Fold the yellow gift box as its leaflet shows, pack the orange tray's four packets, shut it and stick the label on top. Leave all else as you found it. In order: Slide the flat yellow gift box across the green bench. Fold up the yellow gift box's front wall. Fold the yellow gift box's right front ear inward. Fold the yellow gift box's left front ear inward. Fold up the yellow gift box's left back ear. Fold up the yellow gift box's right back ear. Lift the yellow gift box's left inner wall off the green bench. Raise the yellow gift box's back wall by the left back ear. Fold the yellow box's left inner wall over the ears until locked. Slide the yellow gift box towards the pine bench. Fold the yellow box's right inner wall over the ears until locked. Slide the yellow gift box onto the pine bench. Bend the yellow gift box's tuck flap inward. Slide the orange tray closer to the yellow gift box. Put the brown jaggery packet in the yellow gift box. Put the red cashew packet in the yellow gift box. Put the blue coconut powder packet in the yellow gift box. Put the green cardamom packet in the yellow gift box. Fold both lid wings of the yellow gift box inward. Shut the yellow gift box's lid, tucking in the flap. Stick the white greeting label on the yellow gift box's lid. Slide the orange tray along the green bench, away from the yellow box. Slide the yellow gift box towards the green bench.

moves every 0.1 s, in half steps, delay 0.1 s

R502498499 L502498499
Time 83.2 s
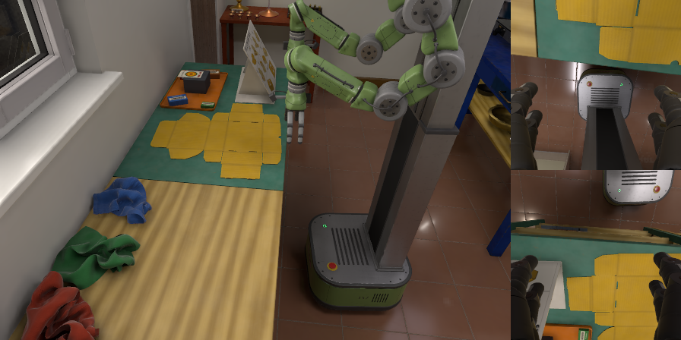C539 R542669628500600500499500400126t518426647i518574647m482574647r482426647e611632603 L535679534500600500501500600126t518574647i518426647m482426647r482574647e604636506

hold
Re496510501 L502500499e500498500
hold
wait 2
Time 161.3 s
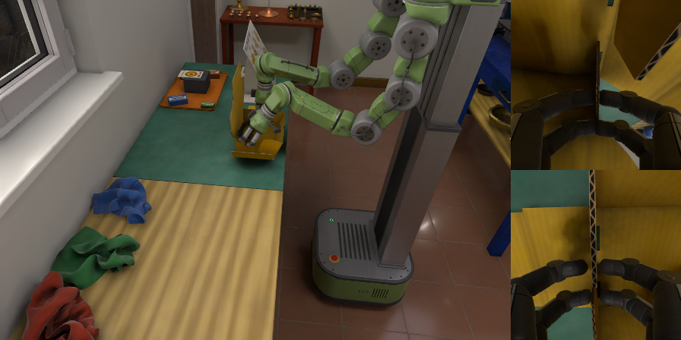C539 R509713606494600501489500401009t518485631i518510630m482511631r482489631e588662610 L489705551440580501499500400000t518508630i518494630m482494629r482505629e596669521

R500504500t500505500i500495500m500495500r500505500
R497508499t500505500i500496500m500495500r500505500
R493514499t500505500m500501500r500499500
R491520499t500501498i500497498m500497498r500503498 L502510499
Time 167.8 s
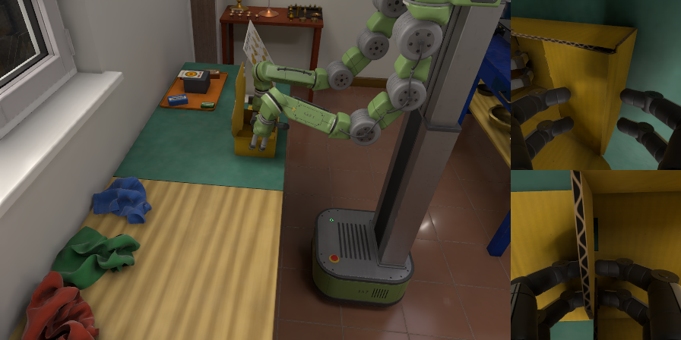C539 R506721605494600501489500401000t518490629i518505629m482507629r482492629e586663610 L503705552477588541489540409048t519531633i518467634m482468634r482532634e591666516

L502530499473498513500r500499500
L501524497476498514500t500501500i500502500
R506508500 L500522494477496514500t500500501
R506502500 L500522494479498513500t500499500i500503499m500501499r500499499
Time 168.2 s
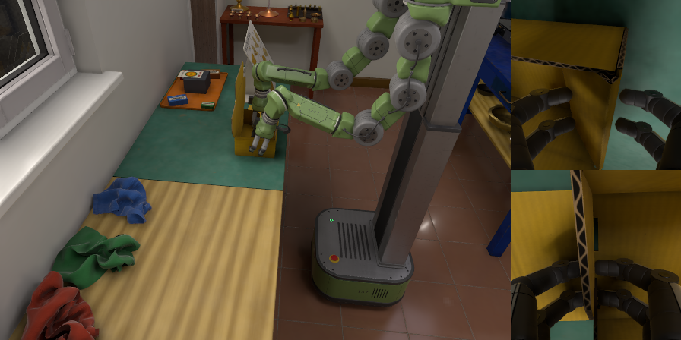C539 R506721605494600501489500401000t518490629i518505629m482507629r482492629e586663610 L503710552468592524489521403048t519531632i518468634m482470634r482530634e595668518

R504498498 L500516494484498513500t500498499
R504494498 L501514493486498512500i500503499m500501499
L503512492487500510500m500501499r500499499
L502510495487500510500i500502499
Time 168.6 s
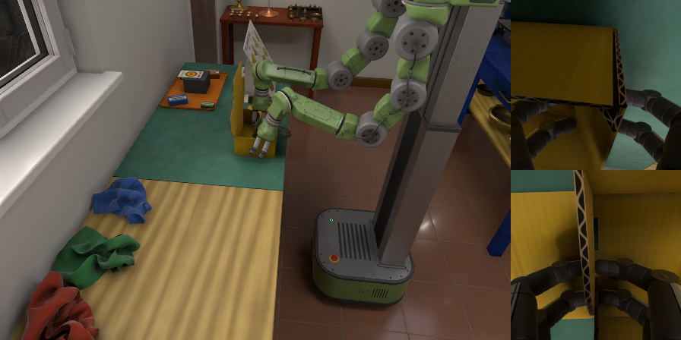C539 R506720605494600501489500401000t518490630i518506630m482507630r482492630e586663610 L502714550460591512489509401044t519530632i518469633m482471633r482529633e599669518

L502506495t500497498i500504496m500503496r500497496
hold
Lt500495498i500506497m500505497r500495497
L502500499r500497499
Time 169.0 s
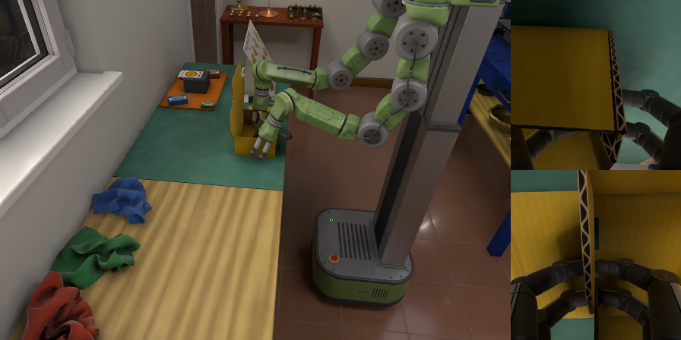C539 R506720605494600501489500401000t518490630i518506630m482507630r482492630e586663610 L502715550457590508489504401040t519527630i518471630m482474630r482526630e601669518

hold
Lt500498500i500505499m500502500r500498500
Lt500495499i500512496m500508497r500492497
L501498497503500501500t500494499m500508497r500491497
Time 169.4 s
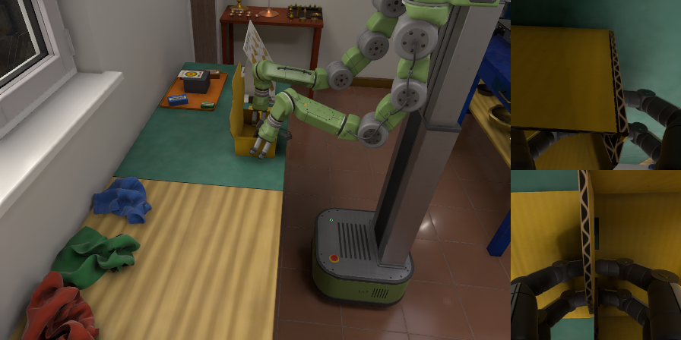C539 R506720605494600501489500401000t518490630i518506630m482507630r482492630e586663610 L502715550457590508489504401034t519523629i518473630m482477629r482523629e601669518

L500498496503500503500t500493498i500514495m500509497r500490497
R502498499 L502498495503500503500t500493498i500513495m500508498r500492498
L501498497503500503500t500493498i500513495m500508498r500491497
L501498497503500503500i500513495m500509497r500491497
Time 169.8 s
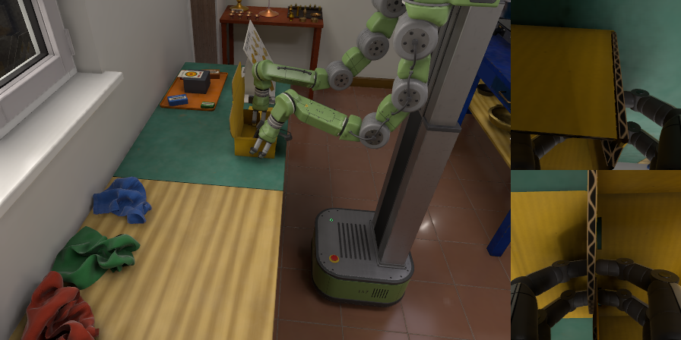C539 R506720605494600501489500401000t518490630i518506630m482507630r482492630e587663610 L502715549456589510489506401021t519518628i518480629m482484627r482516627e602670518

L501498497503500503500t499493498m500509496r500491496
L501498497505500502500t499493497i500513493m500510494r500491495
Li500513493m500511494r500490495
L502496499506500500500i500513493m500512493
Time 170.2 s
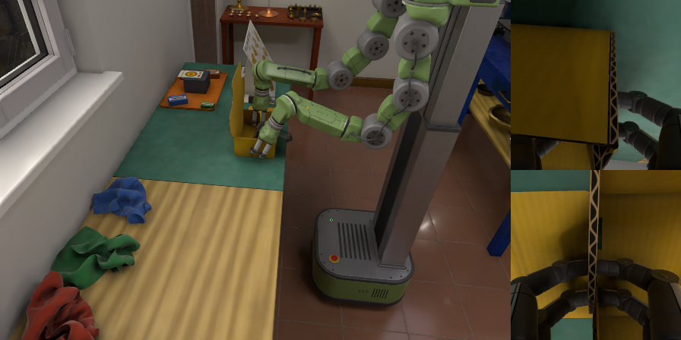C539 R506720605494600501489500401000t518490630i518506630m482507630r482492630e587663610 L502715549455588513489508401018t518516628i518482629m482484628r482515627e603670517

L501496497508500499500t501493497i500514492m500513492r500489494
L501496497509500501500i500514492
L501496497507500501500t500492496i500515491m500514490r500489493
L501498497506500500500
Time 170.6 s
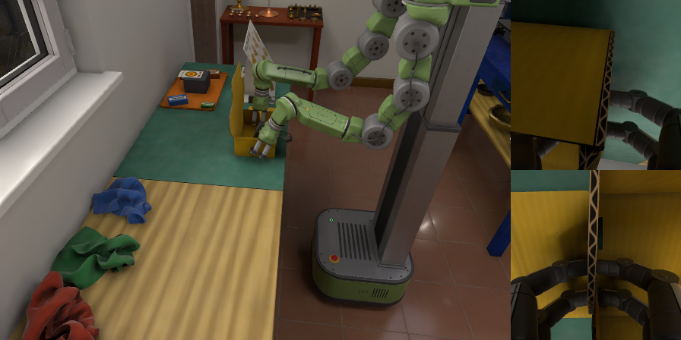C539 R506719605494600501489500401000t518490630i518506630m482507630r482492630e587663610 L502715548455588517489513402017t519516628i518483629m482484628r482514627e604670516

R503500501 L501498497508500499500t500491495m500516489r500488493
L501496497511498500500i500515490
L501496497511498500500t500490495i500516490m500517488r500487493
L502494499508500499500
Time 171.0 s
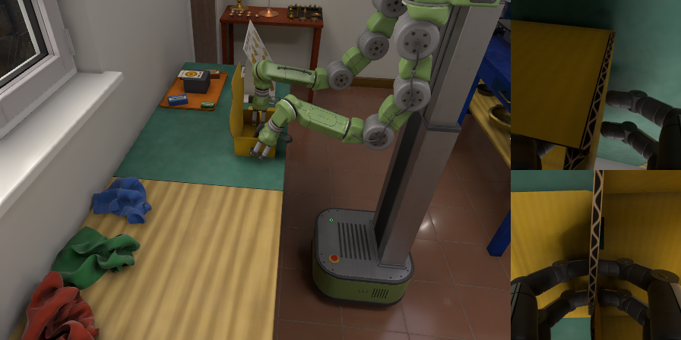C539 R506719605494600501489500401000t518490630i518506630m482507630r482492630e586663610 L502715548455587522489519402016t519516628i518484629m482484628r482513626e604670516

L502494499510500498500t500489494i500517489m500519487r500487493
L500494500511498500500
L500494500509498501500t500488494i500518488m500521485r500486493
hold
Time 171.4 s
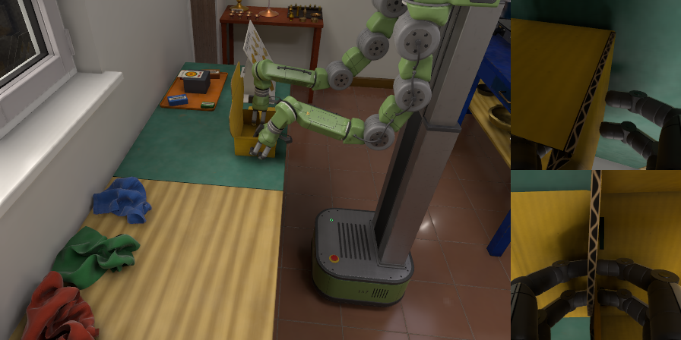C539 R506719605494600501489500401000t518490630i518506630m482507630r482492630e586663610 L502714548456586526488524404015t518516628i518485629m482484628r482512626e604670516

Lt500487493i500518487m500522483r500486492
hold
Lt501486492i500519486m500523481r500485491
L503498501506498498500
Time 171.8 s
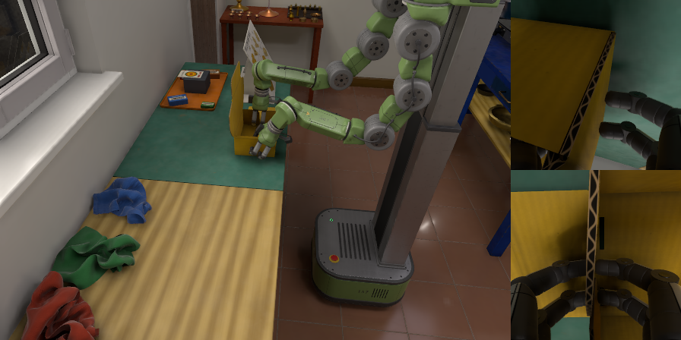C539 R506719605494600501489500401000t518490630i518506630m482507630r482492630e586663610 L502714548456586527488524404014t518516628i518486629m482484628r482512626e604670516

L502496499508498499500
L500494500508498499500r500486493
L500496500508498499500
L501494502508498499500
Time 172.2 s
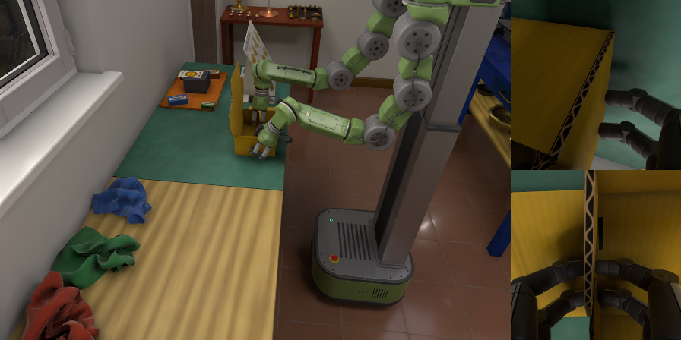C539 R506719605494600501489500401000t518490630i518506630m482507630r482492630e586662610 L502713548456585529488526404014t519516627i518486628m482484628r482511625e604670515

L502494499508498499500
L502494499508496499500t499486494i500518487m500524481r500487495
hold
hold
